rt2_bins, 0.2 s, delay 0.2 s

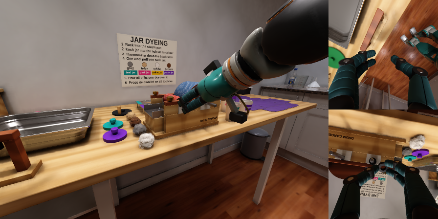R 512 -137 996, 79 23 -56, -39 91 -18, 13, tips 0 -18 145, 12 11 146, -12 13 146. L 376 327 1062, 3 1 -100, -70 -71 -3, 33, tips 0 26 145, 12 -25 147, -12 -25 147. Base. Head -9 17. Camera 200 -14 1083, 94 -15 -30, -15 -99 0

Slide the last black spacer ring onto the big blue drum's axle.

0 128 109 126 92 102 150 255 128 128 128 128 128 128 128 128 128 128 128 128 128 128 128 187 128 128 128 128 128 128 128 128 128 128 128 128 128 128
